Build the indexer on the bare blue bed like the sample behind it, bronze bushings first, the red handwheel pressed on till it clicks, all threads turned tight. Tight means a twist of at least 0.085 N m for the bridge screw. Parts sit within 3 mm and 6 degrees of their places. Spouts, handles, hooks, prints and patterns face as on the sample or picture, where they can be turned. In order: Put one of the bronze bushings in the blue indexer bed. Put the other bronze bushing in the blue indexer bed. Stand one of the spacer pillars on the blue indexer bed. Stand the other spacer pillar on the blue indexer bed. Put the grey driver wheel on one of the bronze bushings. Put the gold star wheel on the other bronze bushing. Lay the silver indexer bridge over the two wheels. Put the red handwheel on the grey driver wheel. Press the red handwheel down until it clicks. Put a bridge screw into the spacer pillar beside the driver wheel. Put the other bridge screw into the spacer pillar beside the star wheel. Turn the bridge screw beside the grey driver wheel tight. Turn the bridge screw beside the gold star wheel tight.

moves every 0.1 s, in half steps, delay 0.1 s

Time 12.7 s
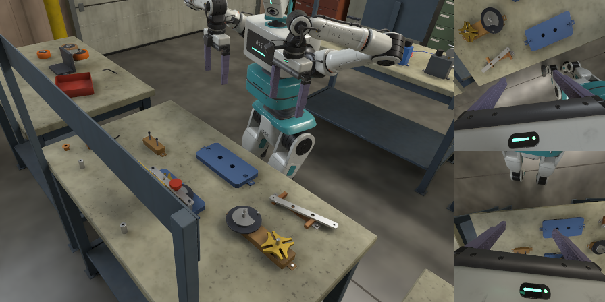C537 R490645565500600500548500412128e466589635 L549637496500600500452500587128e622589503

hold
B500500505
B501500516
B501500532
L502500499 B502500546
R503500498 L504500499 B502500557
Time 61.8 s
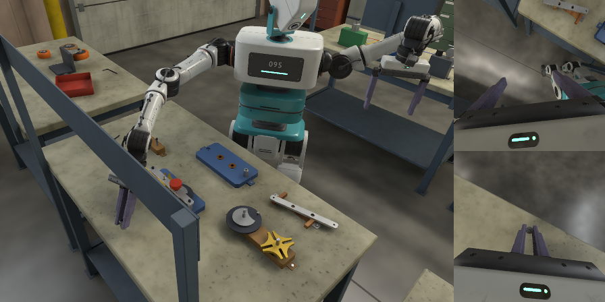C537 R423703422478588458411500546016e448632524 L634637495500600500402500521128e676589555

R500444500
R500456500
R500470500
R500484500
hold
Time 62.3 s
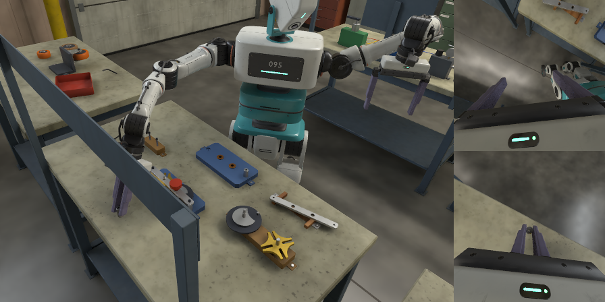C537 R423689422478588458411500546016e447626525 L634637495500600500402500521128e676589555

hold
B500500499
B500500491
B500500477
L497500500 B500500461
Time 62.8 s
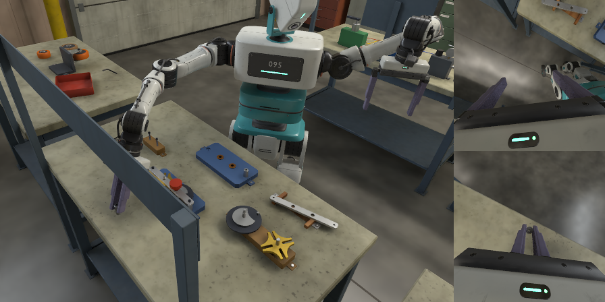C537 R421688423478588459412500547016e446626526 L633637494500600500402500522128e676589553

R497502502 B500500448
R497500502 B500500438
L499500498 B500500434
R498500501 B500500434
B500500438
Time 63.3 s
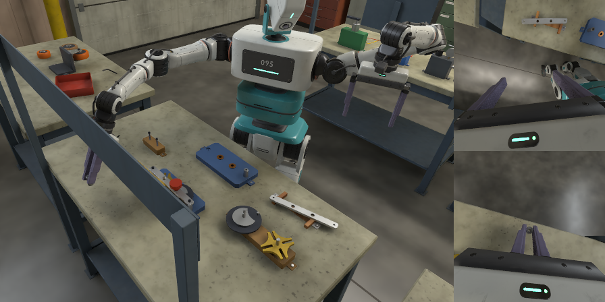C537 R387688458469588464425500566016e435626549 L609638478500600500410500543128e666589529

B500500446
R502498499 B500500459
L503500500 B500500474
R503498498 B500500489
R505498496 L503500500
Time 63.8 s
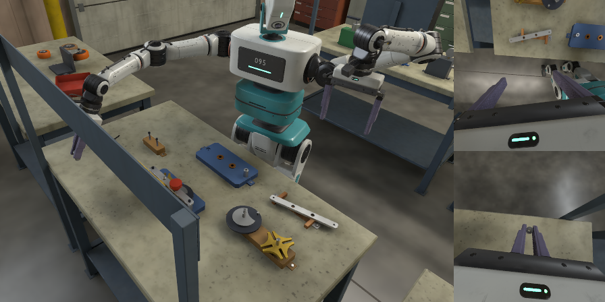C537 R368688486464588470436501577016e430626572 L591637471500600500418500557128e653589509

hold
R500500500
hold
hold
hold
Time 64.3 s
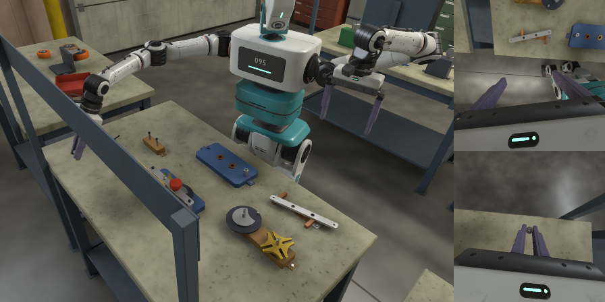C537 R369688486464588470436500577016e430626571 L591637471500600500418500557128e653589509

R519500506500502500500
R541502514
R564504525500504500500
R584506532500506500500
R595506534502508499500
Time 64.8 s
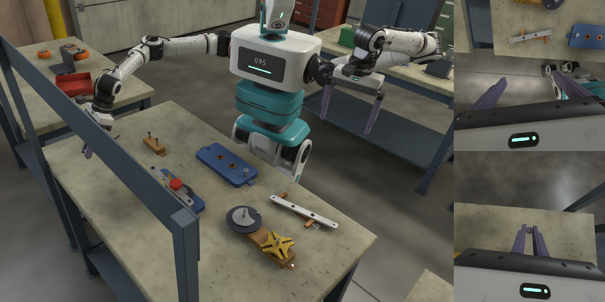C537 R377689489463588470438500578016e426624580 L591637471500600500418500557128e653589509

R599508536500508497500e487482540
R601508534500506497500
R602508536502506499500
R600508537502508499500
R599508536502508499500
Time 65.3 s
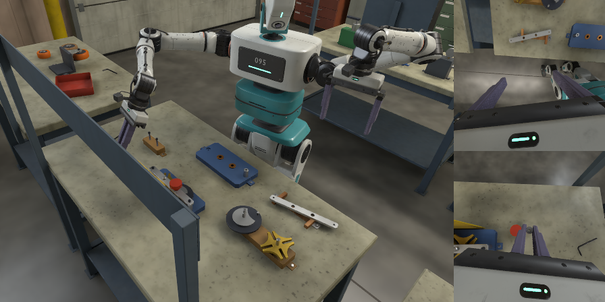C537 R407691500461588473444500583016e422620591 L591637471500600500418500557128e653589509

R601508534502508499500
R601508534502508499500e505492486
R601508534502506499500e509488476
R601508534502506499500e510494470
R601506534502508499500
